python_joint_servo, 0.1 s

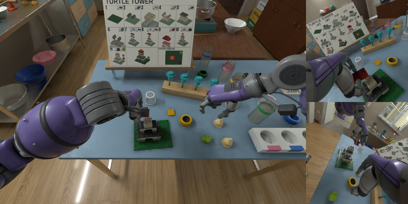R joints 56 66 -35 119 90 -66 -32, 412 -199 928, 0 0 -100, 34 94 0, 26, tips 16 19 124, 15 75 125, 7 43 74, -10 40 66. L joints 60 35 -53 134 24 -92 65, 421 46 913, -1 -17 -99, -100 9 0, 16, tips 19 -26 107, 17 -67 108, 6 -45 63, -10 -43 56. Torso joints 438. Base. Head 0 52. Camera 159 0 1314, 61 0 -79, 0 -100 0
right.servo_j([0.980, 1.147, -0.618, 2.077, 1.563, -1.151, -0.557])
right.gripper.move(0.026)
right.move_thumb(0.016, 0.019, 0.124)
right.move_index(0.015, 0.075, 0.125)
right.move_middle(0.007, 0.043, 0.074)
right.move_ring(-0.010, 0.040, 0.066)
left.servo_j([1.042, 0.619, -0.919, 2.331, 0.418, -1.610, 1.138])
left.gripper.move(0.016)
left.move_thumb(0.019, -0.026, 0.107)
left.move_index(0.017, -0.067, 0.108)
left.move_middle(0.006, -0.045, 0.063)
left.move_ring(-0.010, -0.043, 0.056)
torso.move(0.438)
base.move(0.000, 0.000, 0.000)
head.move(0.001, 0.908)

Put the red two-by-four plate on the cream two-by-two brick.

right.servo_j([0.979, 1.147, -0.618, 2.078, 1.563, -1.150, -0.556])
right.move_middle(0.007, 0.044, 0.073)
right.move_ring(-0.010, 0.040, 0.065)
left.servo_j([1.026, 0.482, -0.984, 2.334, 0.248, -1.783, 1.297])
left.gripper.move(0.001)
left.move_thumb(0.020, -0.040, 0.100)
left.move_index(0.020, -0.054, 0.102)
left.move_middle(0.006, -0.045, 0.062)
head.move(-0.001, 0.906)
